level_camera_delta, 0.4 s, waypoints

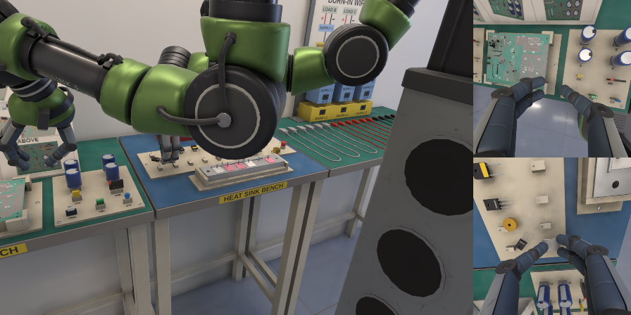R -152 349 709, 0 100 0, 48 1 -88, 12, tips 0 -15 146, 12 15 147, -12 15 147. L -339 272 502, -35 92 16, 84 23 50, 22, tips 0 20 146, 12 -19 147, -12 -19 147. Base. Camera 392, 3 43 90, 100 -7 0

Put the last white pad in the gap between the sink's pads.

R657478519500500500488t500505498i500496498m500496498 L500500500500500500501t500500500i500500501m500500500 B500500500
